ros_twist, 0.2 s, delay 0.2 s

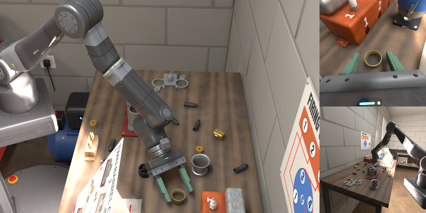R 441 -597 31, 11 -81 -58, -99 -13 0, 64. Base. Camera 116 -1260 1028, 28 69 -67, 93 -37 0

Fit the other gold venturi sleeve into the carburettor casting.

twist: {linear: {x: 0.002, y: 0.000, z: -0.004}, angular: {x: 0.02, y: 0.00, z: 0.00}}
gripper: {position: 0.024}
cmd_vel: {linear: {x: 0.000, y: 0.000}, angular: {z: 0.00}}
